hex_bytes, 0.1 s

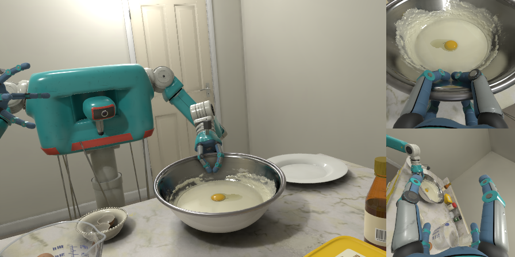R -410 40 724, 99 7 -9, -9 -10 -99, 126, tips 0 -73 123, 72 0 123, 0 72 123, -72 0 123. L 25 311 807, 5 69 -72, -68 -50 -54, 8, tips 0 11 119, 10 0 119, 0 -10 119, -10 0 119. Camera 393, -2 22 98, 100 10 0

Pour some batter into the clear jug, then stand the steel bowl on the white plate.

80080080080080080000080080080080080080080080080080080080082481E7CF800800800FFF8007E87E87FF8007E680080C7E68168007DB
